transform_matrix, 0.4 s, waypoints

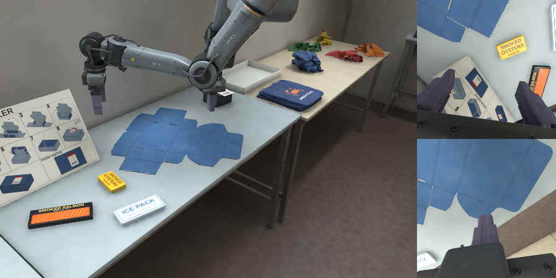R 149 14 207, 0 0 -100, -97 -26 0, 0. L 562 121 278, 0 0 -100, 0 100 0, 94. Base. Camera 384 1282 818, -15 -85 -51, -99 15 5
right matrix: 0.260 -0.965 -0.003 0.149 -0.965 -0.260 0.000 0.014 -0.001 0.003 -1.000 0.207; gripper: 0.000
left matrix: -1.000 0.000 -0.001 0.562 0.000 1.000 0.002 0.121 0.001 0.002 -1.000 0.278; gripper: 0.094
base: 0.000 0.000 0.000

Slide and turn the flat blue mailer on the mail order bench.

right matrix: 0.261 -0.965 -0.002 0.148 -0.965 -0.261 -0.001 0.014 0.000 0.002 -1.000 0.207; gripper: 0.004
left matrix: -1.000 0.000 0.000 0.561 0.000 1.000 0.000 0.121 0.000 0.000 -1.000 0.278
base: -0.002 0.006 -0.232
